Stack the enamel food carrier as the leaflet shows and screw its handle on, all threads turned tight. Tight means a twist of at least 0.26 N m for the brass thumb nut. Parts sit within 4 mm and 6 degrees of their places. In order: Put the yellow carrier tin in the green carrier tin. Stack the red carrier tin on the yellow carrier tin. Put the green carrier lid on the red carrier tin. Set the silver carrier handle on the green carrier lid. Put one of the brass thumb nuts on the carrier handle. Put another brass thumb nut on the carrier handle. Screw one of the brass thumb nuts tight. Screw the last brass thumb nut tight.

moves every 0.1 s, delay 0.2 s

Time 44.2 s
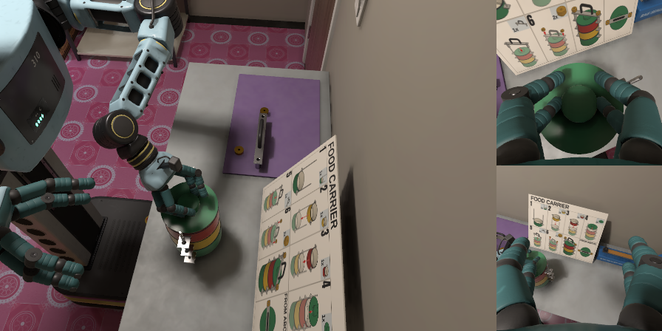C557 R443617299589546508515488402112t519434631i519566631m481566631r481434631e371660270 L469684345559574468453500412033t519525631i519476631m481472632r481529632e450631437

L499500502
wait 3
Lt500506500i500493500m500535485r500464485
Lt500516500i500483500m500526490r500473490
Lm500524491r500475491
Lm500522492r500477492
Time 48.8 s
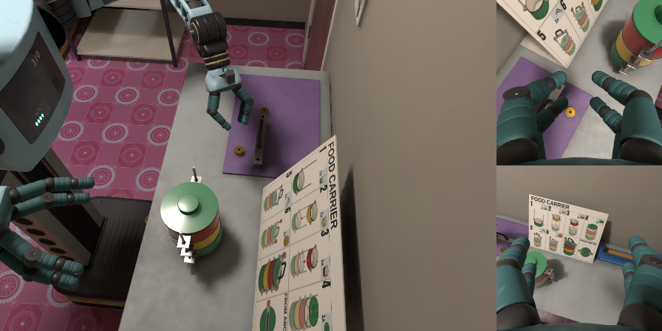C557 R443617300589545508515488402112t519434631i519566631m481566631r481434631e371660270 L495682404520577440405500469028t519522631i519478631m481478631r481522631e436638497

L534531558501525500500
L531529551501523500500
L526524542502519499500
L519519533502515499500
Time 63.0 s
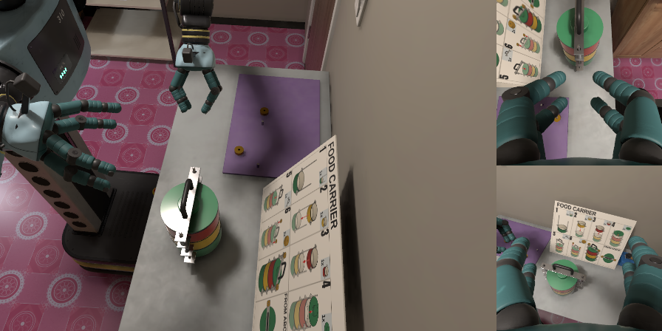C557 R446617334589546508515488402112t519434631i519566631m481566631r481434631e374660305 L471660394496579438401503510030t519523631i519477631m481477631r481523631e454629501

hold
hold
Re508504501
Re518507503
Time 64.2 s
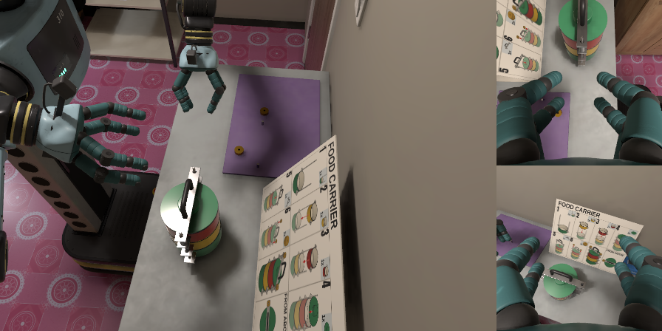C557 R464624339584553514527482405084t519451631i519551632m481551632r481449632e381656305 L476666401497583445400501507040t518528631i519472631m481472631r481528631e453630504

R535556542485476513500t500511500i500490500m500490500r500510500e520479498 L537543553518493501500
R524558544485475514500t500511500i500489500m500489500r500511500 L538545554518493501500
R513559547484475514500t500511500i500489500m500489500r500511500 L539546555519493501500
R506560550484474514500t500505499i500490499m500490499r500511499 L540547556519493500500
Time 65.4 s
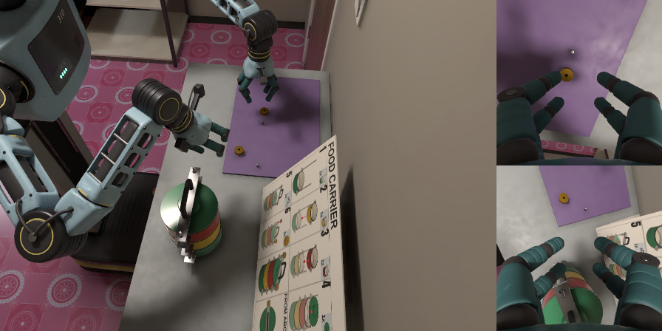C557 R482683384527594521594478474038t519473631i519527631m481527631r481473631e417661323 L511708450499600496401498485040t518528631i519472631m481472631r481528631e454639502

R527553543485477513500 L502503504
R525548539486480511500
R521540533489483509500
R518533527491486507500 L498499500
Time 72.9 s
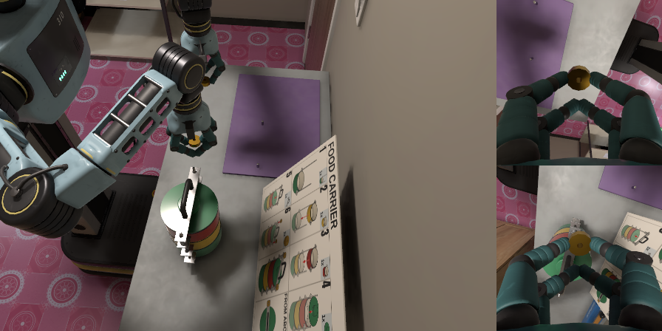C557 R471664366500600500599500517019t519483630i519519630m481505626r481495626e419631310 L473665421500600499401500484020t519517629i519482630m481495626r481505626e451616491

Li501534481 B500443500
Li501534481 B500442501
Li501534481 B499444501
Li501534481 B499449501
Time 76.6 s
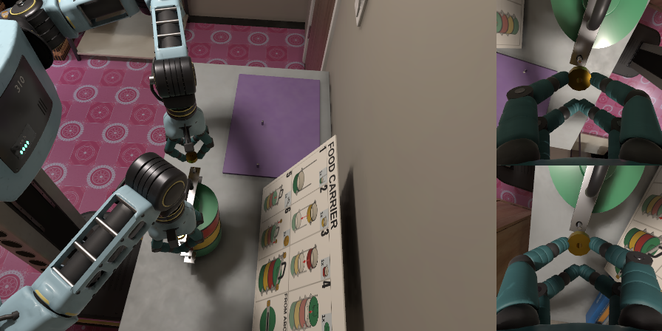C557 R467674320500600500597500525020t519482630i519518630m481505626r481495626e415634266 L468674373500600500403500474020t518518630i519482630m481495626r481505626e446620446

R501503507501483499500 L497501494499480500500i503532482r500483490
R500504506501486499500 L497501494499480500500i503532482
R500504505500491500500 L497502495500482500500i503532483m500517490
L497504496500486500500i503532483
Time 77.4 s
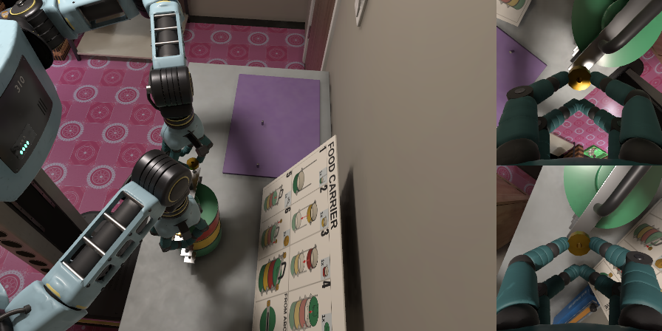C557 R468676323500600500587500550020t519482630i519518630m481505626r481495626e417635267 L467676369500600500420500440020t519518630i519482630m481495626r481505626e447620443

Lt499481492i503531483r500484490
Li503531483
Li503532483
R499502500 L499502500t500480492i503532483r500483490
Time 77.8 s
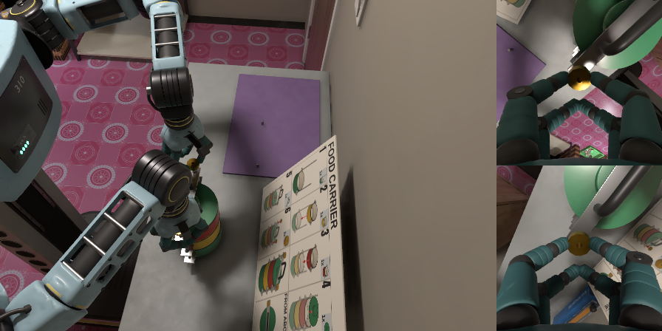C557 R467676323500600500587500550020t519482630i519518630m481505626r481495626e417635267 L467676369500600500421500439020t518518630i519482630m481495626r481505626e447620443

R499504500 L499504500i503532482
R499506501 L499506500i503532482
R499506501 L499507501i503532483
R499506501 L498507501i503532483
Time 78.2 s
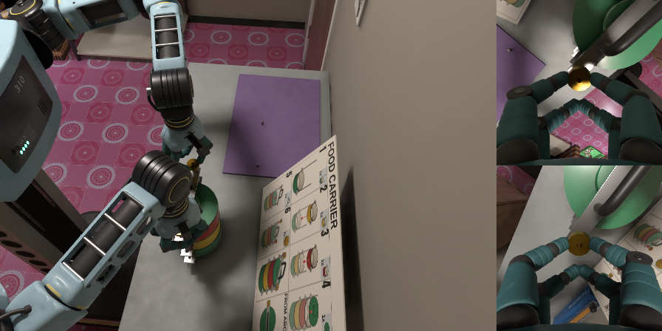C557 R467677322500600501587500550020t519482630i519518630m481505626r481495626e416636267 L467677369500600500421500439020t518518630i519482630m481495626r481505626e447621443

R499506501 L499506501i503532483
R499505501 L499505501i503532483
R499505501 L499505501t500481492i503532483
Li503532483
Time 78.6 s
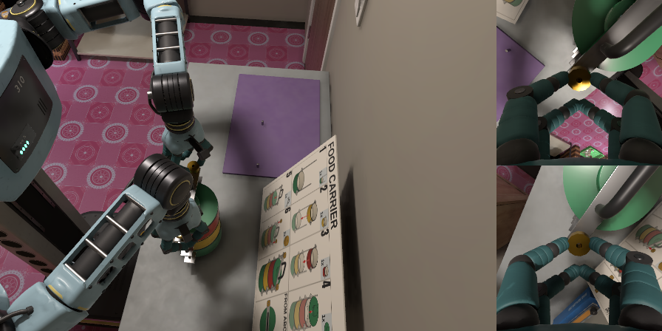C557 R467680323500600500587500550020t519482630i519518630m481505626r481495626e416637267 L467680369500600500421500439020t518518630i519482630m481495626r481505626e447622443

Li503532483
Li503532483
Ri500470483m500485491r500515491 Li503532483
Li503532482
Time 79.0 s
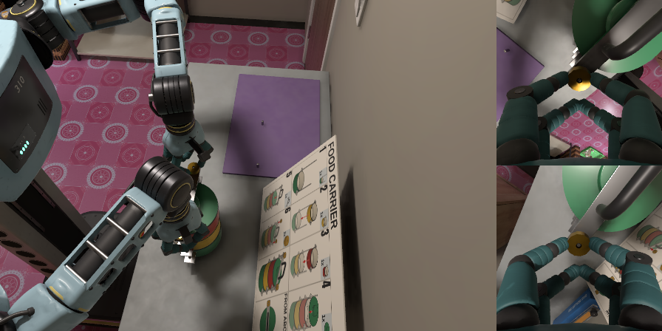C557 R467680322500600500587500550020t519482630i519517630m481505626r481495626e416637267 L467681369500600500421500439020t518518630i519482630m481495626r481505626e447622444

Li503532482
R497500501500509499500 L500499501500509500500i503532482
R495500500500527499500t500520492i500469483m500484490r500516490 L503499502500527500500t501480492i503532482
R492500499500544500500 L506499503500545500500i503532482e500502501
R490500500500556500500 L508500503499556500500i503532482
R489500501500560500500 L509500502499560500500t500481492i503532482
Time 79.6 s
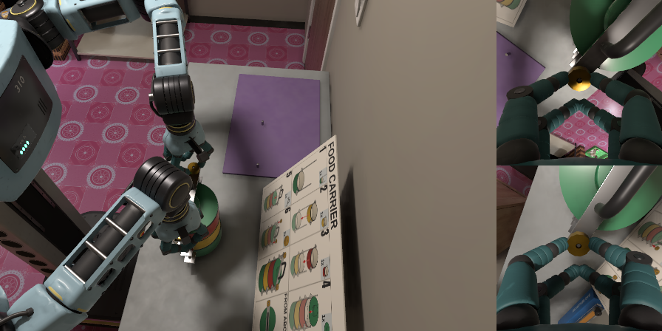C557 R467680322500600500594499535019t518482630i519517630m481505626r481495626e415637266 L467681370500600500412500452020t518518630i519482630m481495626r481505626e447623444

R489500503500562500500e497497497 L509500500500562500500i503532483
R489500504500562500500 L509500498500562499500i503531483r500484490
R490500506500562500500 L508499497500562499500i503531483
R491500506500553500500 L507499496500553500500i503531483
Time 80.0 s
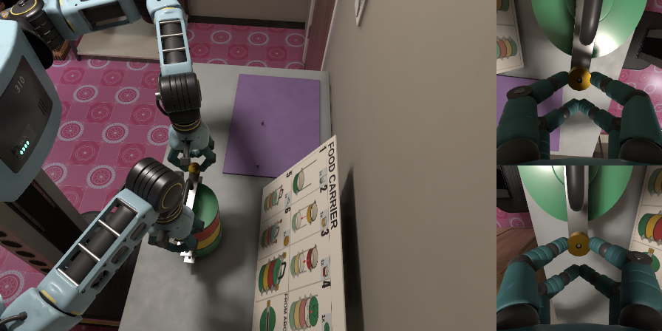C557 R464680322501600500595500470019t518482630i519517630m481505626r481495626e414637265 L470681370500600500401500517020t518518630i519482630m481495626r481505626e448624443

R494500505500535500500 L504500497500535500500i503532483r500483490
Li503532483
Li503532483
R498500502500502500500 Li503531483
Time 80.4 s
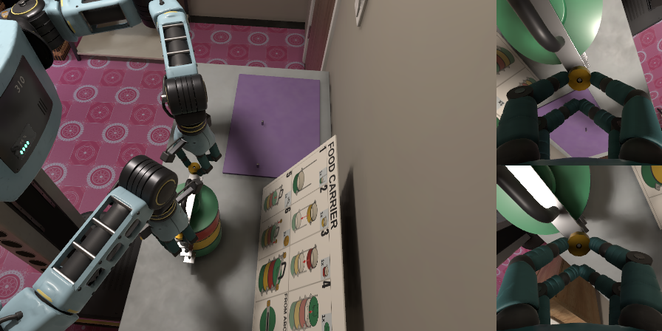C557 R462681323501600500566500425019t518482630i519518630m481505626r481495626e414637265 L473681369500600500424500565020t518518630i519482630m481495626r481505626e448626442

L499499500500501500500i503531483
Li503531483
Li503531483
Rt500515494i500475488m500488493r500512493 Lt500484494i502526487m500514492r500486492
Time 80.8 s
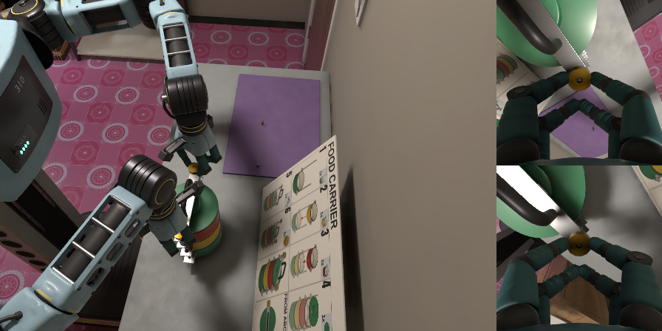C557 R462681323501600500564500423019t518482630i519518630m481505626r481495626e414637265 L473681369500600500426500568020t518518630i519482630m481495626r481505626e448626442

R498500502500499500500t500506498i500490496m500495497r500505497 L499500501500499500500t500494498i501510496m500505497r500495497
R499500501500498500500t500499500i500501500m500501500r500499500 L499500501500498500500t500501500i500499500m500499500r500501500
R499500501500497500500t500497500i500502500m500503500r500497500 L498500501500497500500t500503500i500497500m500497500r500503500
R500500500500495500500t500496500i500502500m500503500r500497500 L498499501500495500500t500503500i500497500m500497500r500503500
R502499499500478500500 L496498502500481500500
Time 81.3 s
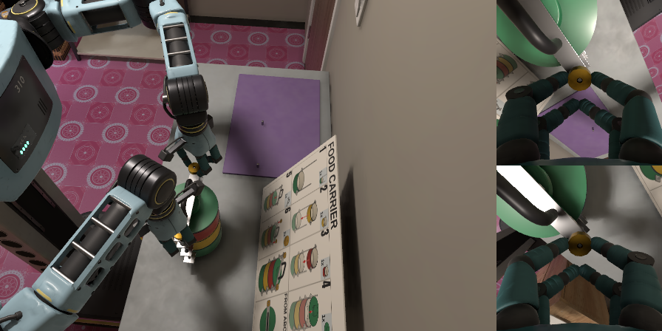C557 R461681323501600500565500424024t518481630i519521630m481507626r481493626e414637264 L473681369500600500425500566024t518521630i519480631m481493627r481507627e448626442

R504497497500459500500t500499500i500501500 L494497504500463499500
R506497496499443500500t500501500 L491497505500448499500t500499500m500491502r500509502e498493506
R508497497499436500500t500501500 L490498504500442500500t500500501i500499500m500489503r500511503e498492505
R509498499500434500500 L489499503499440500500m500490503r500510503
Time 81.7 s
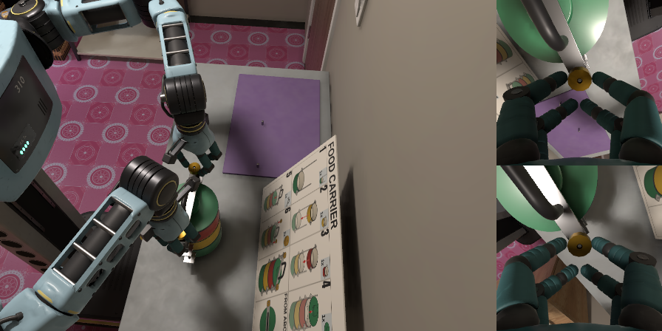C557 R463680322500600500592500461027t518479630i519522630m481509626r481491626e414637265 L471680370500600500405500531028t518522630i519478631m481487628r481513627e448625443

R510499500500433500500i500498500 L489499501499439500500
R510500502500433500500t500499500i500499500m500507502r500492502 L490500499500439500500m500496502r500504502
R509500504500435500500i500500501m500509503r500490503 L490500497500441500500
R506499504500452500500m500508503 L493500497500456500500
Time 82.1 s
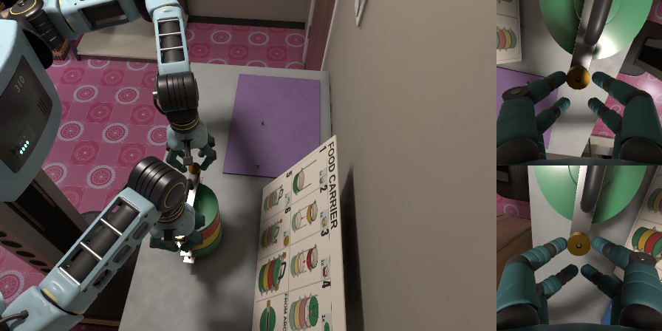C557 R466680322500600500597500525027t518479630i519521630m481511627r481490627e415637266 L468680370500600500404500471029t518522631i519477631m481480630r481520630e447622444

R503499503500472499500t500500501 L495499499500475500500m500499500
hold
L498499501500497500500r500501500
Lm500499500
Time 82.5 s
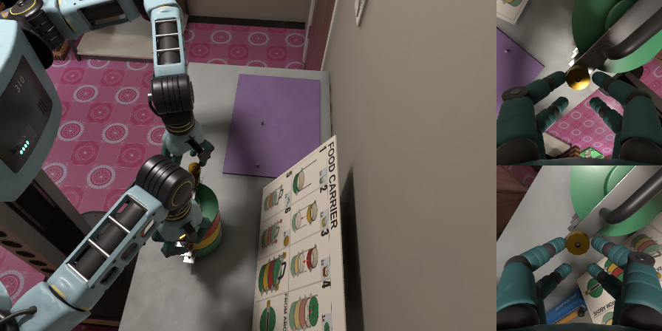C557 R468680323500600501578500563028t518478631i519522631m481518629r481481629e417637267 L466680369500600500422500437029t518522631i519477631m481478631r481522631e447621443

Lt500501500
hold
R499500500t500505500i500495500m500499502r500501502 Lt500495500i500504500m500504500r500495500
R499500499 L500500502
Rt500501499i500499500m500501501r500499501 L500500502500502500500t500495500m500504500
R499500499499502501500t500506498i500493497m500494498r500506498 L501500502500503500500t500498499i500503499m500503499r500497499
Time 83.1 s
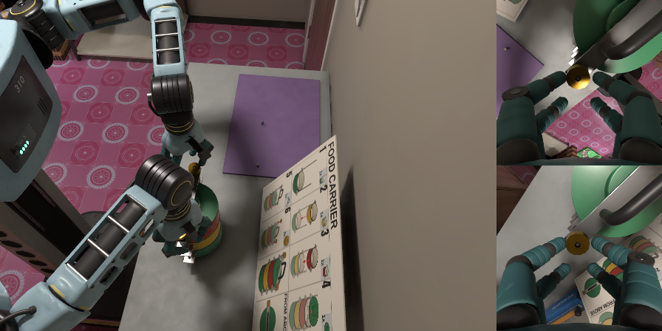C557 R468680323500600501577499564025t518479632i519520631m481518630r481481630e416637267 L466680369500600500422500437026t518521631i519478631m481479631r481521631e447621443

R497500498499513501500t500512495i500483493m500485493r500515494 L502501502500514500500t500491496i500514495m500513495r500487495
R495500497500533500500t500517493i500474488m500477489r500523489 L504501504500533500500t500484493i500524490m500522490r500478490
R492500497500551500500t500517493i500473487m500480490r500520490e494498494 L507501504500550500500t500482492i500525489m500522489r500478489
R490500498500563500500t500517493i500473487m500487494r500513494e494496494 L509500503500561500500t500481492i500526488m500515492r500485492
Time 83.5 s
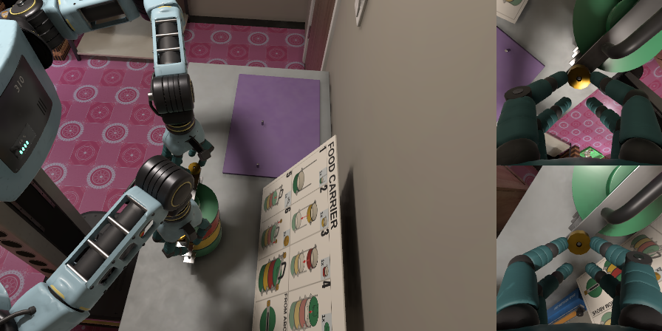C557 R467680322500600500585500553020t518482630i519518631m481506626r481493626e416637267 L467680370500600500414500449020t518518630i519481630m481492627r481508627e447622444

R489500499500567500500t500516494i500475489m500490495r500510495e495496495 L510500502500566500500t500483494i500524490m500511495r500489495
R489500501500569500500t501515495i500477490m500491496r500509496e496499496 L510500500500567500500t500484494i500523490m500510496r500490495e501504497
R489500503500569500500t501514496i500478491m500492497r500508497 L509500498500568500500t500485494i500522491m500509496r500491496e501502495
R490500505500569500500i500479491m500494497r500507497 L508500496500568500500t500486495i500521492m500507497r500493497
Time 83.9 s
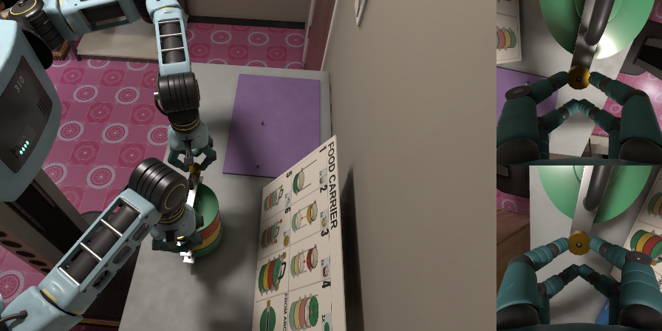C557 R465680322500600500600500493020t518482630i519518630m481505626r481494626e414636265 L470680371500600500400500508020t518517630i519481630m481494626r481505626e448624444

R492500506500559500500t500513496i500481493m500495498r500505498 L506500495500558500500t500487496i500519493m500506498r500494498
R495500505500539500500t500511496i500484494m500497499r500503499 L504500497500538500500t500488496i500518494m500505498r500495498
Rt500509497i500486495m500499500r500501500 Lt500489496i500517494m500504498r500496498
Rt500508497i500488496m500501500r500499500 Lt500491497i500515495m500502499r500498499
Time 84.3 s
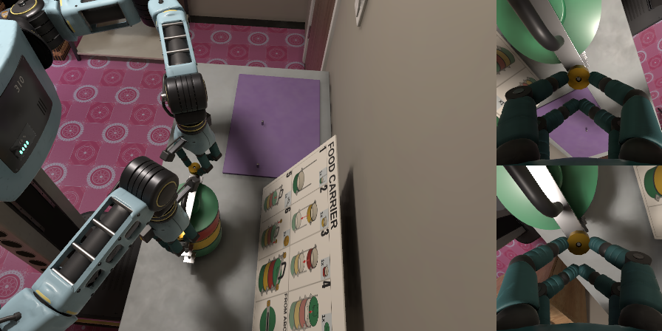C557 R462680323500600500567500425020t519482631i519518631m481506627r481493627e414636264 L473680369500600500433500574020t518517630i519481630m481494627r481506627e448625442

Rt500507498i500489497m500502501r500498501 Lt500492498i500513496m500499500r500500499
Ri500490497m500502501 Lt500493498i500512496r500501500
Rt500506498i500491497m500501500r500499500 Lt500494498i500509497m500499500
R499500500500498500500t500502500i500496499m500500499r500500499 L499500501500498500500t500498499i500503499m500501500
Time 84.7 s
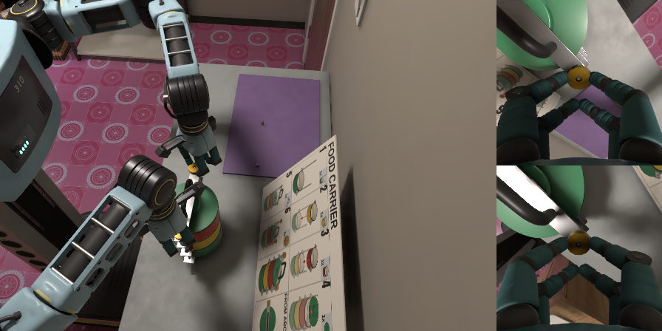C557 R461680323500600500562500422021t518481631i519518631m481508628r481491628e414637264 L473680369500600500437500578021t519518631i519481630m481492627r481507627e448625441

R500500500500494500500t500499500i500501500 L498500501500494500500t500501500i500499500m500500499
R502499498500477500500t500497500i500503500m500502500r500498500 L496500503500478500500t500503500i500497500m500498500r500502500
R504499496500458500500t500496500i500504500m500504501r500496501 L494499505500458500500t500504500i500496500m500496500r500504500
R507499495500443500500 L492499505500443500500
R508499496500435500500t500499500i500501500m500507501r500493501 L490498505500435500500t500501500i500499500m500493502r500508502
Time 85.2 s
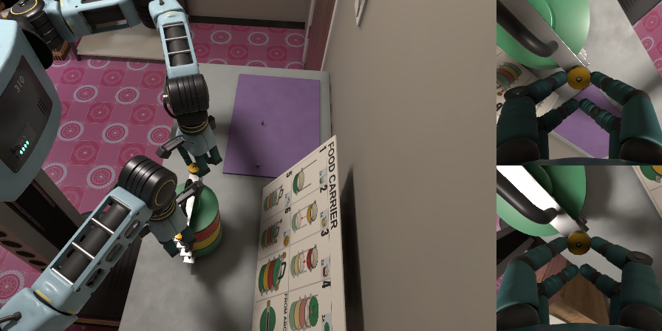C557 R462680323500600501572500431026t518479631i519521631m481509627r481491627e413637264 L473680369500600500427500569026t519520631i519478631m481491627r481508627e448625442

R509499499499433500500m500509502r500492502 L489499503500433500500i500501500m500491503r500509503
R509499501499432500500m500509502r500492502 L488499502500432500500m500491503r500509503
R509499503500432500500i500501500m500507502r500493502 L489499499500432500500t500501500m500493502r500507502e499493499
R509499504500434500500m500505502 L489499498500434500500m500495501r500505501e499492497
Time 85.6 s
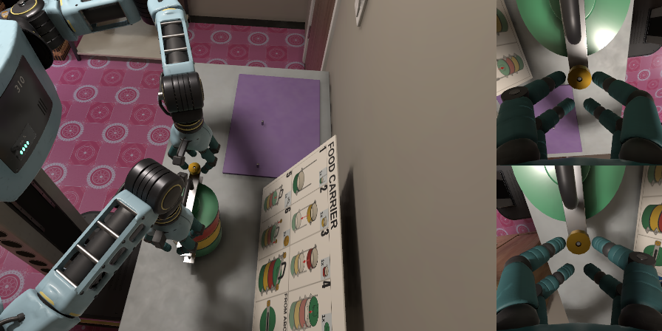C557 R465680321500600500600500496030t518477631i519522631m481516629r481483629e415637266 L470680370500600500400500504029t519522631i519477631m481484629r481516629e447624444

R506499504500451500500r500497501 L492500498500451500500i500500501m500497501e499493497
R503500502500472499500
Rm500501500 L497499500500489500500
hold
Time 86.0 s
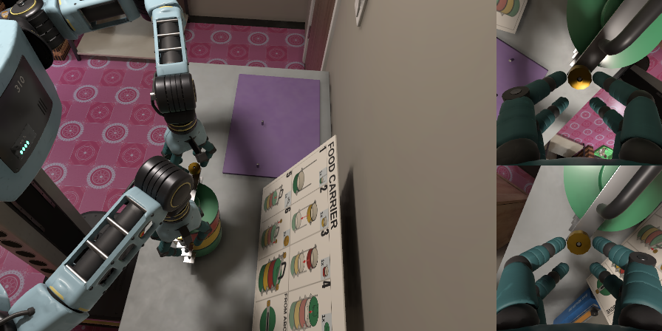C557 R468680322499600500581501558030t518477631i519523631m481522631r481478631e417637267 L467680370500600500419500441030t519523631i519477631m481478631r481522630e447621444

R499499501500499500500r500499500
hold
hold
hold
R499499501500499500500t500505500i500495500m500495500r500504500 L499500501500498500500t500496500i500506499m500505500r500496500
